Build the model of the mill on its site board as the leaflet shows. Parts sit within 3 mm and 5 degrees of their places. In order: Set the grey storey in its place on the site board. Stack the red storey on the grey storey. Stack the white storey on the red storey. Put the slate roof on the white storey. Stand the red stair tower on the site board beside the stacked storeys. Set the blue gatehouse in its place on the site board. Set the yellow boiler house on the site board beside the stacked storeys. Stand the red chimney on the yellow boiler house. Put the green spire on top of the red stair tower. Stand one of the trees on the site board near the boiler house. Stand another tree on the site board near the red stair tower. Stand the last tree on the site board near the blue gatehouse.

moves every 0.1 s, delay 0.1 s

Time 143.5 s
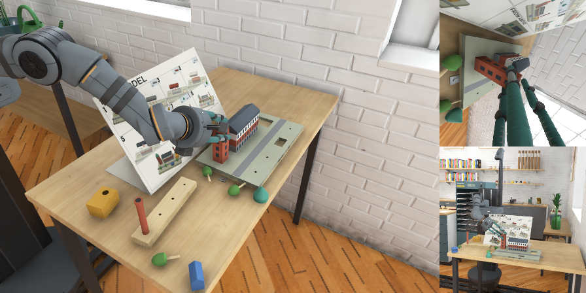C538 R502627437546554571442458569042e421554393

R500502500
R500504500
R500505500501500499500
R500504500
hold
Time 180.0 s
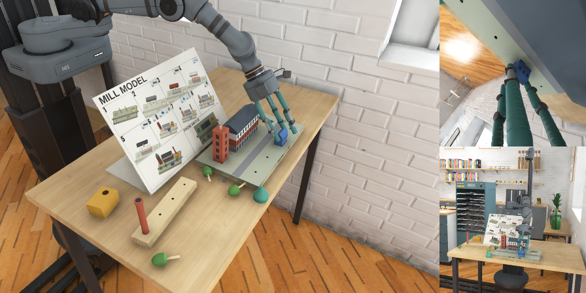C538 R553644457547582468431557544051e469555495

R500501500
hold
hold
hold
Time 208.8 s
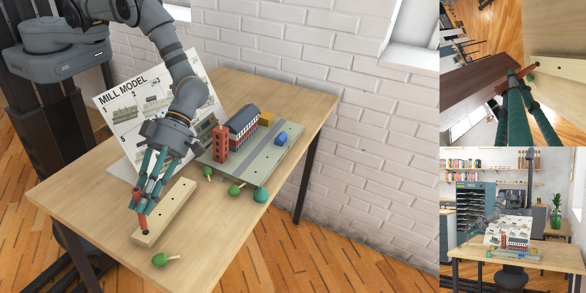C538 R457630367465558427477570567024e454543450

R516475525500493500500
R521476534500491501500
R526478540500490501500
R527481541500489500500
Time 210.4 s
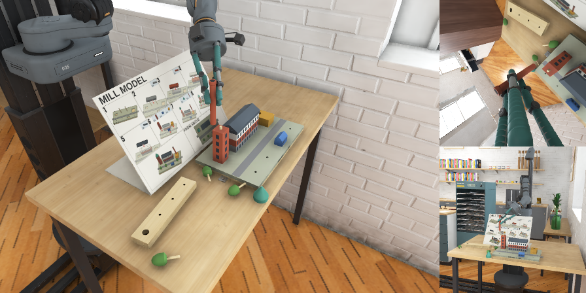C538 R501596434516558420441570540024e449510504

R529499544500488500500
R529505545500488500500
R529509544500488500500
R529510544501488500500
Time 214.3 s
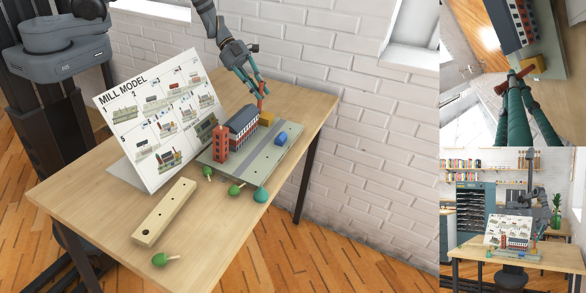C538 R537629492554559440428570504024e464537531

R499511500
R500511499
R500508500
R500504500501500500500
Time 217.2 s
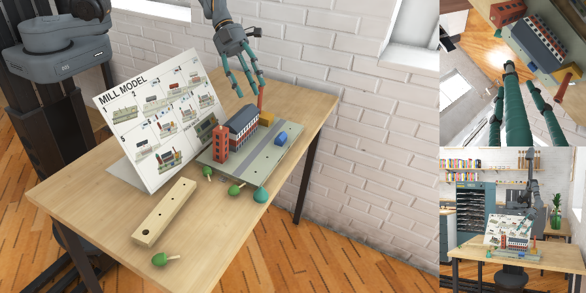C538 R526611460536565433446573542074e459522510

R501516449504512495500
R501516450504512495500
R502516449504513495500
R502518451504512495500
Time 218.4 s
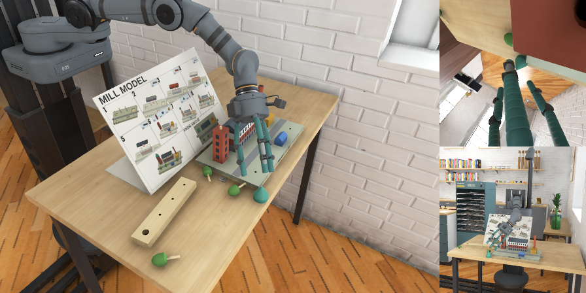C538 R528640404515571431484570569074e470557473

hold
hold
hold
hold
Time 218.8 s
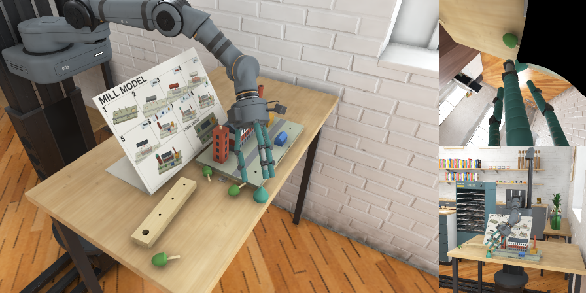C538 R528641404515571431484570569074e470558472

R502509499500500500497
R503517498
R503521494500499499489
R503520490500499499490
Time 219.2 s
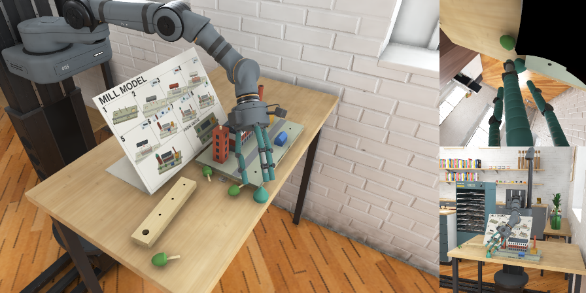C538 R529646403515571431484570569069e470565471

R502515491
R502510494500500500492
R501505498
R501503501
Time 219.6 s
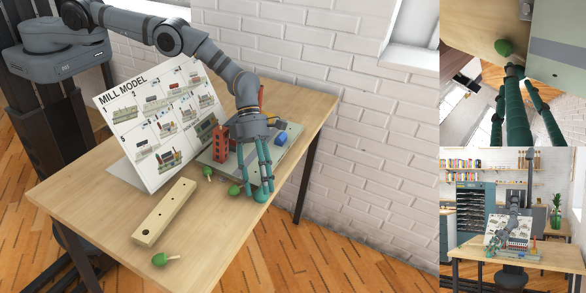C538 R530652400515571431484570569054e469572469

R500501501
hold
hold
R500500500500500500488
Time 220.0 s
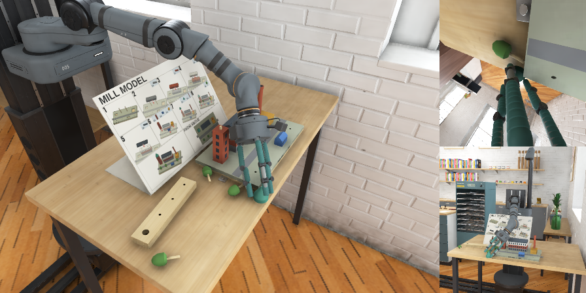C538 R530652400516571431484570569052e469573469

hold
hold
hold
hold
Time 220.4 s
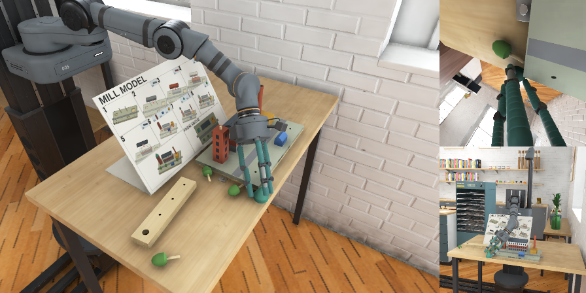C538 R530652400516571431484570569049e469573469

hold
hold
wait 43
R500499500
R500493500
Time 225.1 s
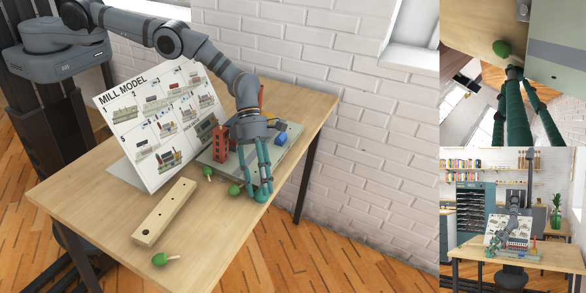C538 R530652400516571431484570569049e469572469

R500488500
R500487500
R500490500
R500494501
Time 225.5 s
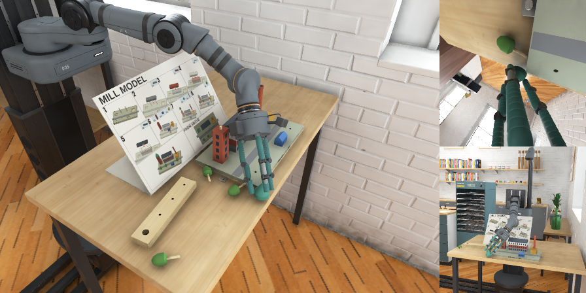C538 R530647400516571431484570569049e470567469

hold
hold
R500500499
hold
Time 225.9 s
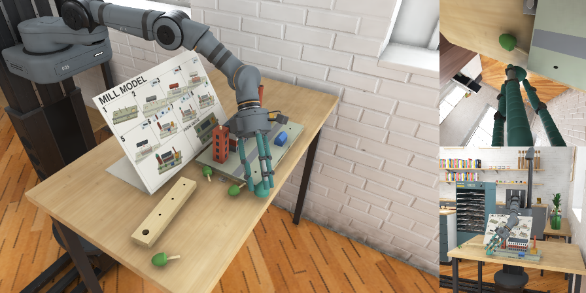C538 R530647400516571431484570569049e470566469

hold
hold
hold
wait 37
R498488502
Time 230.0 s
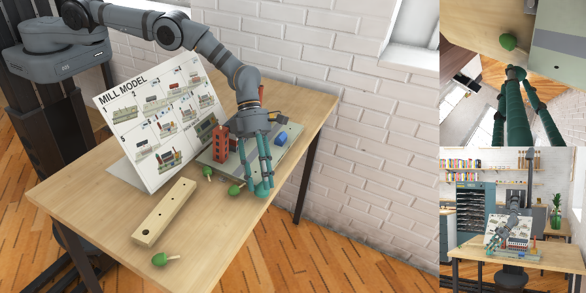C538 R530647400516571431484570569049e470566469

R496475505
R489465514
R481463523e492447522
R476464530e488449528
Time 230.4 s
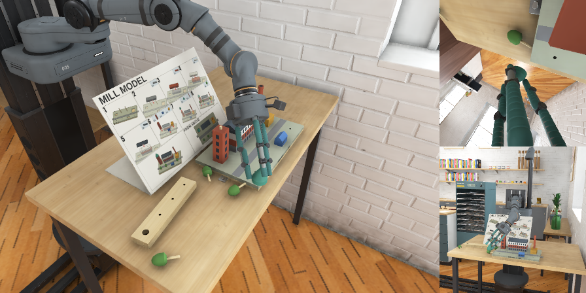C538 R526633406517571432484570569049e468547475

R473467533
R472469533
R471471533
R471471534
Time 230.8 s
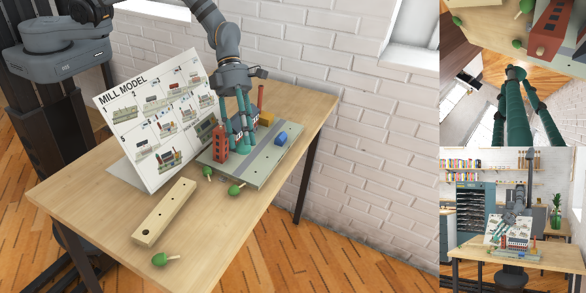C538 R514620420517571432484570569049e460528487

R472473534
R474482532
R477493527
R485506517501501501500
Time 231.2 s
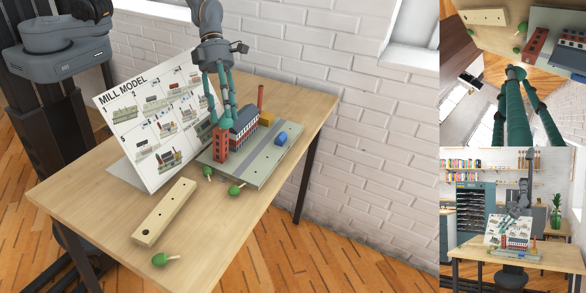C538 R503611434517571432484570569049e452516498

R494514507
R499511501
hold
hold
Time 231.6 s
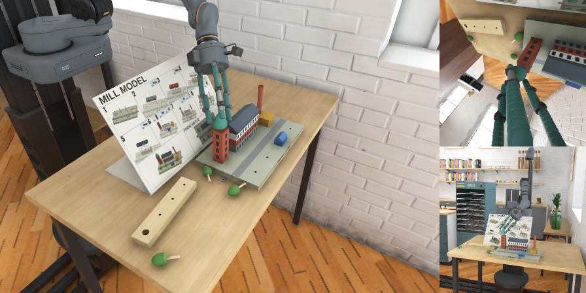C538 R501615436515572432484570570049e453518499

hold
hold
hold
hold
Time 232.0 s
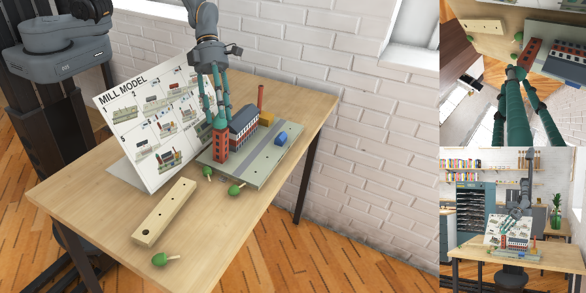C538 R501615436516572432484570570049e453518499

R500500500
hold
hold
hold
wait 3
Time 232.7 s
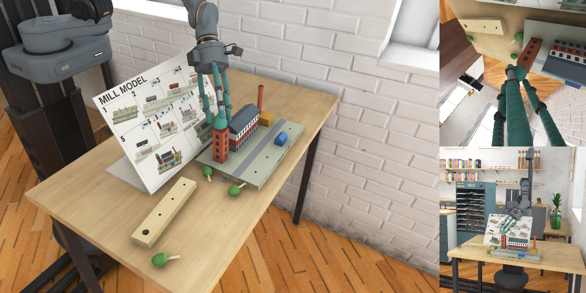C538 R501615436516572432484570570049e453518499

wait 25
R501503501
R503506501499500500500
R503507501
R501506501
hold
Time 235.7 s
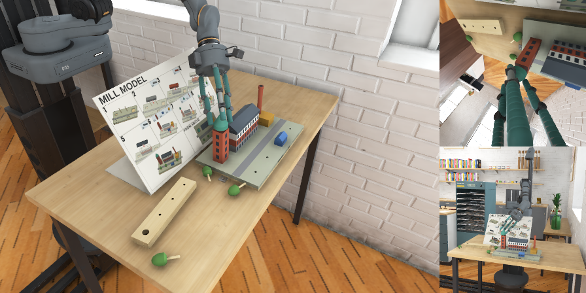C538 R502618436515571431484570569049e454520499

hold
hold
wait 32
R500503500
R500506500
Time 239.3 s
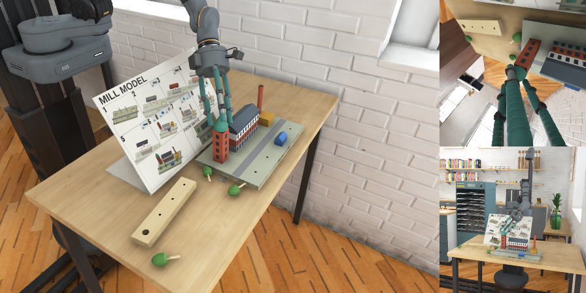C538 R502618436516571432484570570049e455520499

hold
hold
hold
R500502500
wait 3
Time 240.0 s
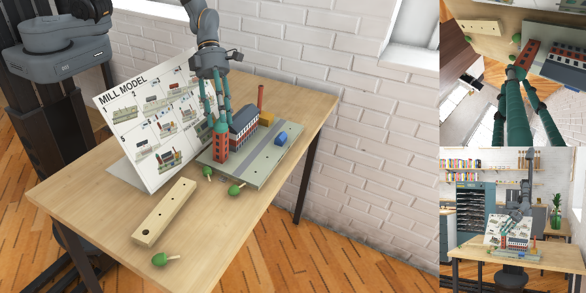C538 R502619436516571431484570569049e455521499

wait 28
R500500499500500500511
R500499499
hold
hold
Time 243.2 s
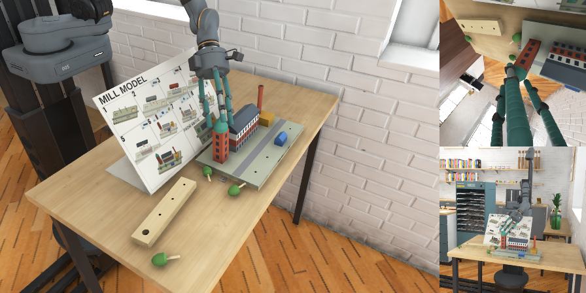C538 R502619436516571431484570569060e455521499

hold
hold
R499490506
R497478512500499500500
R496467516500496500500
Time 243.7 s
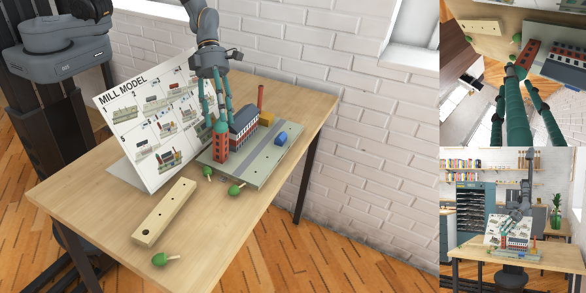C538 R501616438516571431484570569060e452517501

R496464513499493500500
R498472503498488500500
R500483493498484500500
R501491488498482499500
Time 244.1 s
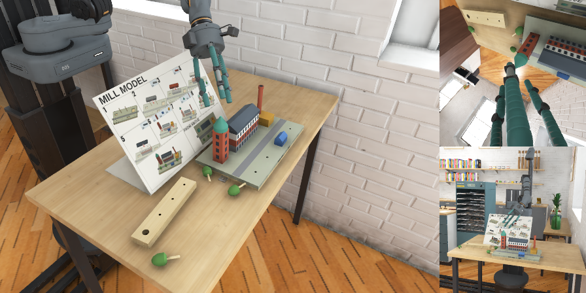C538 R500603441526570433475572565060e442507503

R502495487497482498500e481496492
R502498487498483498500e482500491
R501500488498483499500e484504489
R501501486498484499500e484505488
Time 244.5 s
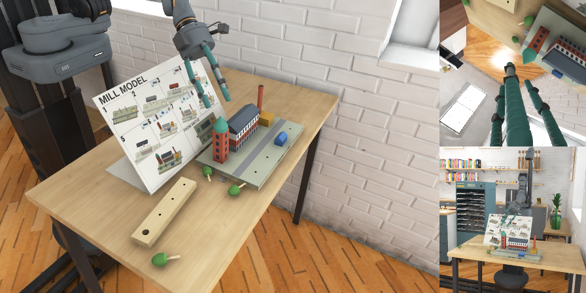C538 R501601436544567440461574554060e435507498

R501503486498485499500e488507485
R500504486498484499500e492505477
R501505486498483498500e496500468
R501508485499482498500
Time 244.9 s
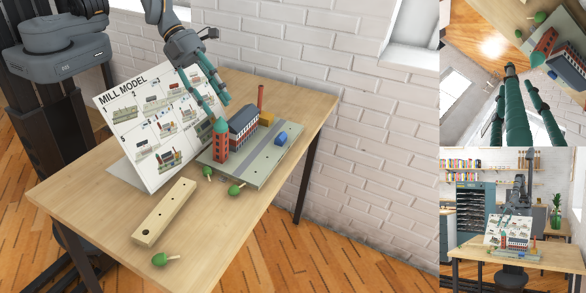C538 R500602430558564450451576541060e431508489

R503510485499481497500
R502510486499480497500
R501511487499480497500
R501511485499481497500
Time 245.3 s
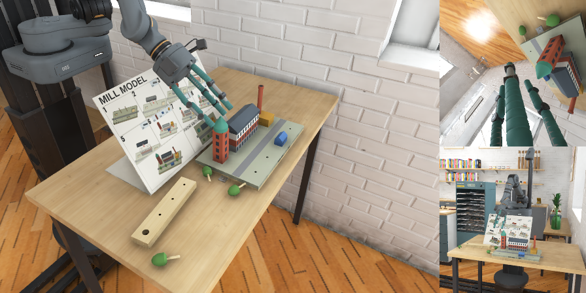C538 R501606423571561466444579526060e430511470

R501512485500481497500
R501513485500481497500
R500515485499481497500
R500516486499481497500
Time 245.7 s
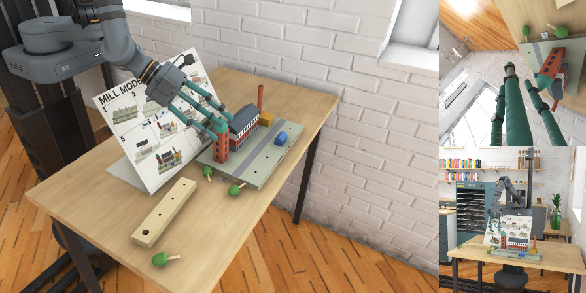C538 R501612416580559487442581510060e428518449

R500517486500481497500
R500518486500481497500
R500520486500481497500
R501522487500482497500
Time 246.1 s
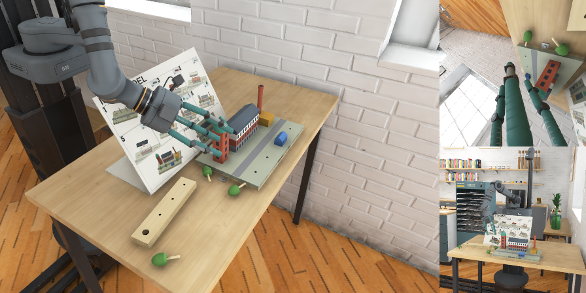C538 R501620410583555510445583494060e427531429

R502525488501482497500
R503528491501483497500
R505532493500486497500
R507530497500489498500
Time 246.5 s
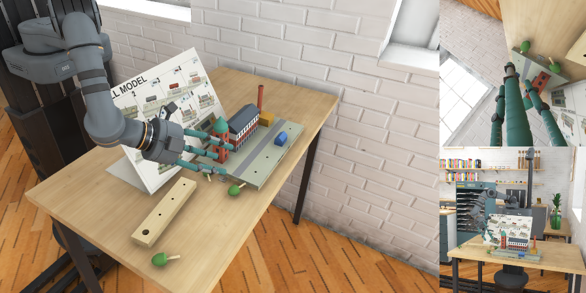C538 R502631405579552533452585481060e428551415

R507523500500494499500e504535496
R506514501
hold
R501501500
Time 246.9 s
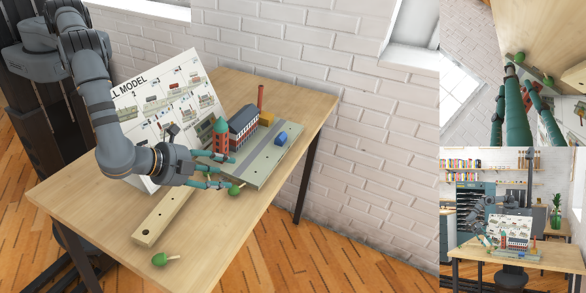C538 R505640405577551540455586477060e429562414

hold
hold
hold
R504507494500500500497
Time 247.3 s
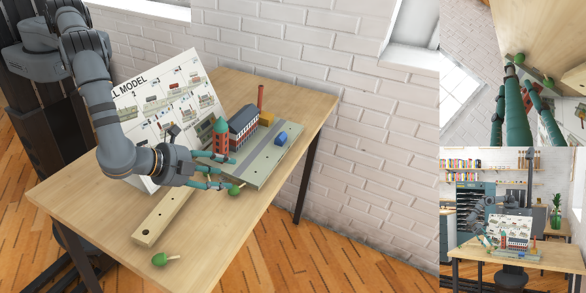C538 R505640405577551539455586477060e429561414

R507515489500501499489
R510521492
R511521499500501500492
R510517503
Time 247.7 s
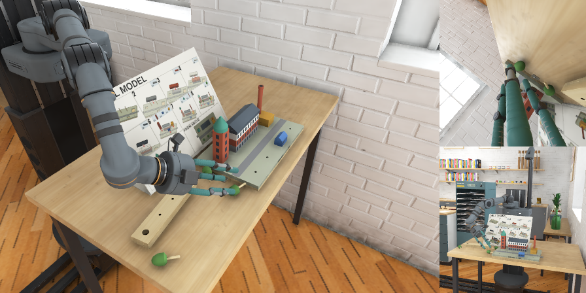C538 R508647402577550539455587478048e429573413

R506511502499501500490
R502507500
R500504499
hold
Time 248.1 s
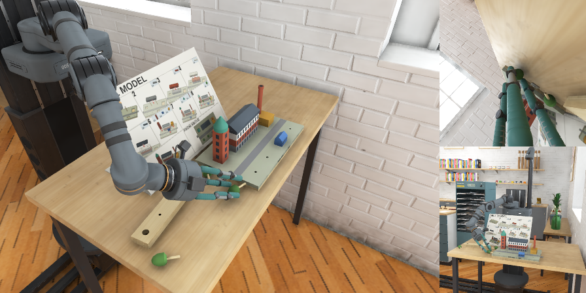C538 R510651403578551538455586477036e430576414

R500501500
R500501500500500500488
hold
hold
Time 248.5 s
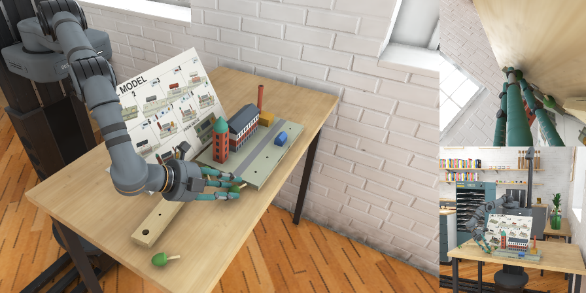C538 R510652403578550538455586478035e429577414

hold
hold
hold
hold
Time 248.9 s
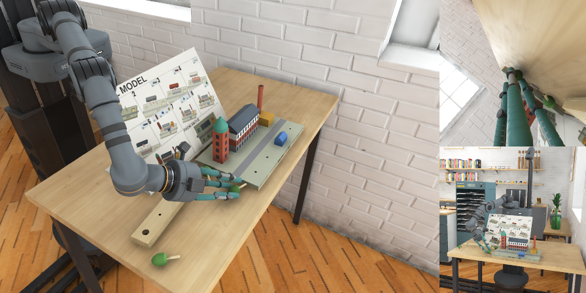C538 R510652403578550538455586478034e429577414

hold
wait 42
R500499500
R500492500
R500484500
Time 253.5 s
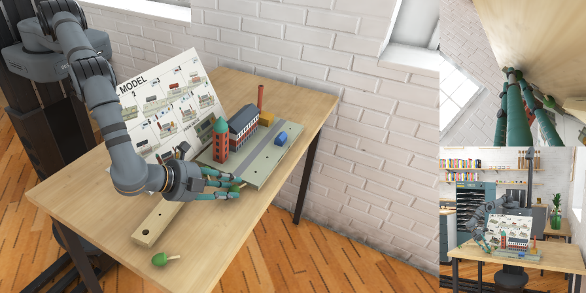C538 R510650403578550538455586478033e430575414

R500483500
R500487501
R500493500
hold
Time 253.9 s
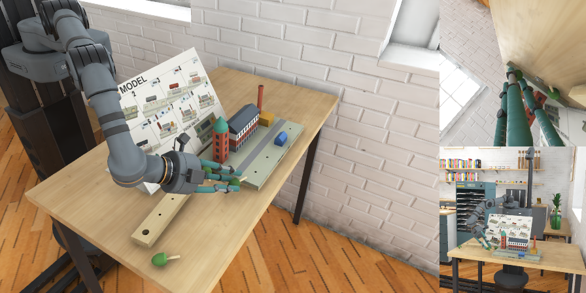C538 R510645403578551537455586477033e430569414

hold
hold
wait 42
R503489501498499499500
R508478503495497499500
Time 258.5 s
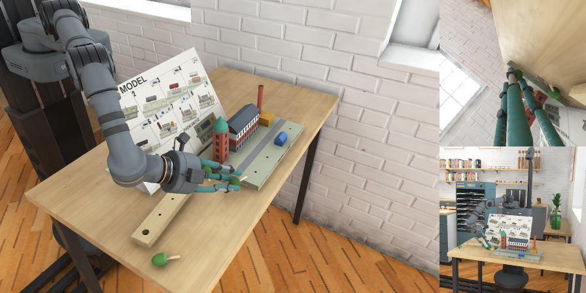C538 R510644403578550538455586477033e431567414

R514474506490493498500
R519476509487491497500e514483513
R520481510485490496500
R520485511485490496500
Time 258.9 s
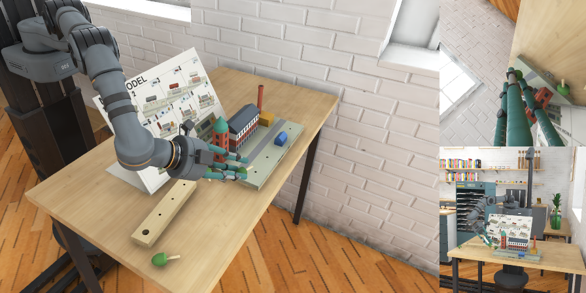C538 R517634406576553537462583459033e436558419

R519487511485490496500
R518489511485489496500
R518491512486489496500
R518492513486489496500
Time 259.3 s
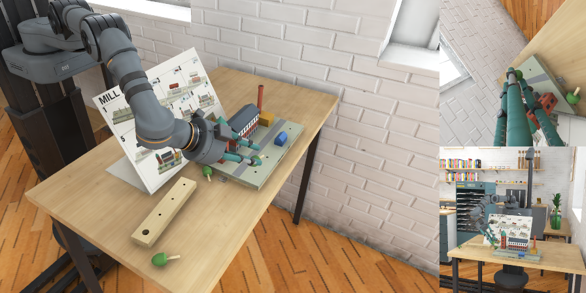C538 R525629411573558537475573436033e441555424

R517492514486489496500
R516493514486489496500
R516494515486489496500
R516495515486489496500
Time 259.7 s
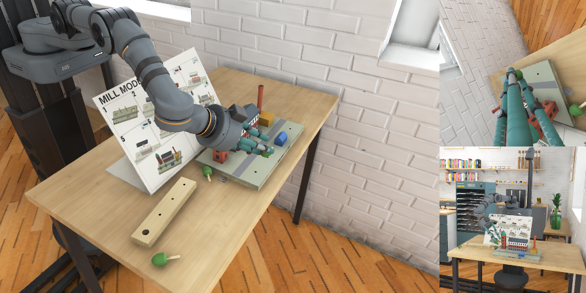C538 R532625417570561536491558419033e446553430

R515495515486489496500
R514495514486489496500e511501516
R513496515486488497500e511501515
R514497517487488497500
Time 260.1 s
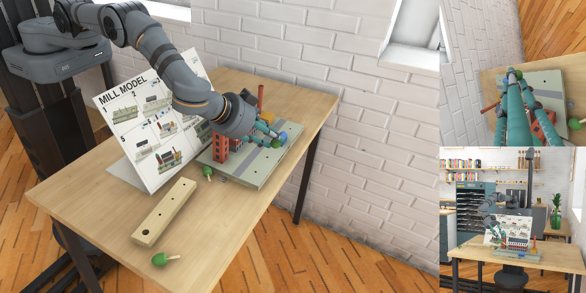C538 R538623423568565535510540409033e451552437

R514497516487488496500
R513498516487487496500
R512498517487487497500
R512499518487488497500
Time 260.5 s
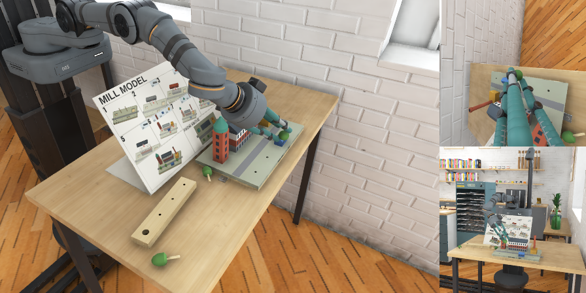C538 R544622431564568535529520406033e455552442

R511499518487488496500
R511499518487487496500
R510499517488487497500
R510501518488487497500
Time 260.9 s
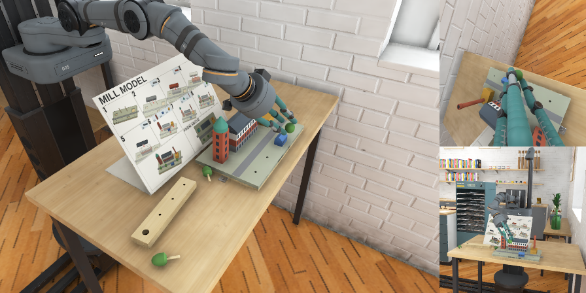C538 R549622438561572533548500412033e459552448

R509501518488487497500e509505515
R509501520488486497500
R509502519488486497500
R508503519488486497500
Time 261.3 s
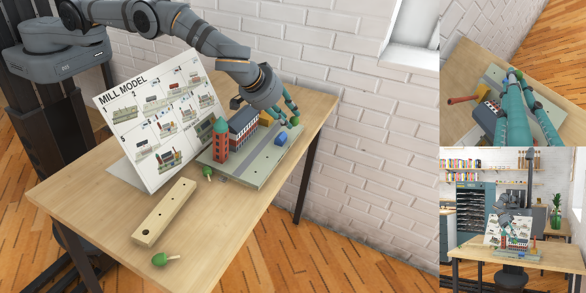C538 R553622447558575532564482426033e463554454

R507503518488487497500
R507503520489486497500
R506504521489486497500
R506506519489486497500
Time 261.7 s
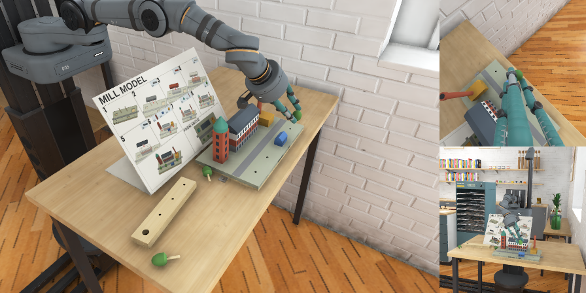C538 R556623455554578531577468445033e466554461

R505506520489486497500
R504506521489485497500
R504507521489485498500
R504509521489485498500e505509517
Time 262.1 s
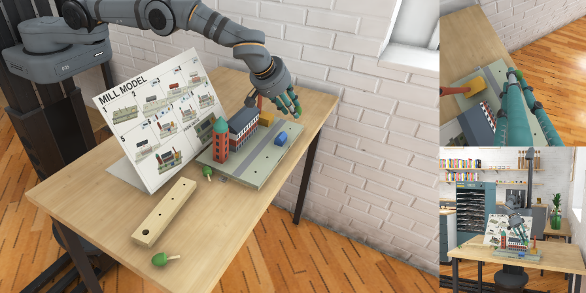C538 R558626464551581529585457470033e468556467

R502512520490485497500e504509517
R501515521490485497500
R500518520491487498500
R500520517492488498500
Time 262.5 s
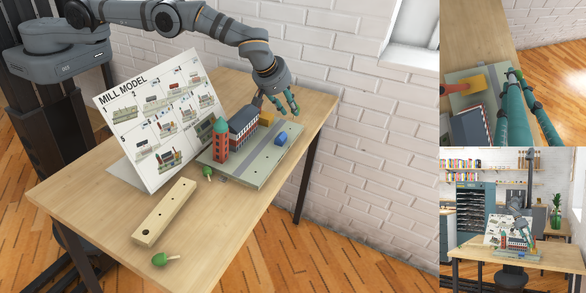C538 R559632473548583528587451497033e470560474

R499521511494492499500
R500517506497496500500
R500510503
hold
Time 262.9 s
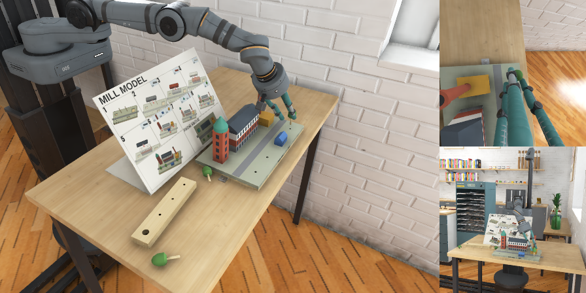C538 R559640478546585527586450510033e471564476

hold
hold
hold
hold
hold
